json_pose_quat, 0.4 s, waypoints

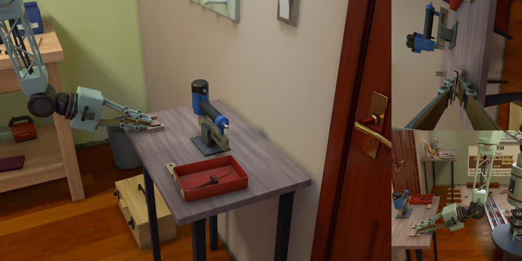R 825 542 28, 91 -6 -41, -41 2 -91, 10. Base. Camera 537 -681 672, 32 81 -48, 92 -38 -3
{"arm": {"position": [0.825, 0.542, 0.028], "rotation": [0.372, -0.577, 0.609, -0.398], "gripper": 0.010}, "base": [0.000, 0.000, 0.000]}

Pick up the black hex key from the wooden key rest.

{"arm": {"position": [0.828, 0.542, 0.026], "rotation": [0.374, -0.575, 0.611, -0.395], "gripper": 0.000}, "base": [0.000, 0.000, -0.001]}
